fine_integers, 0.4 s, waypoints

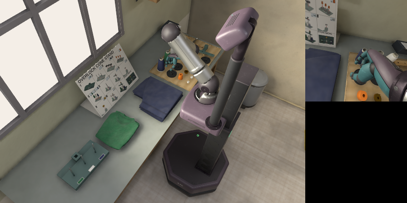R 411 -173 118, 12 37 -92, 95 -31 0, 19, tips 15 23 124, 15 70 126, 6 43 74, -10 40 66, -22 39 60. Base. Camera -175 949 1363, 33 -51 -79, -84 -55 1
41137,-17296,11761,-23205,-16914,-4715,1922,1512,2270,12411,1519,7049,12553,627,4335,7414,-1005,4012,6617,-2163,3923,5986,0,0,0

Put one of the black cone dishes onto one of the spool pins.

40911,-22330,6294,-23751,-15939,-5136,1940,1525,2250,12413,1486,7063,12529,544,4330,7428,-1031,4006,6656,-2096,3923,6033,0,1,0
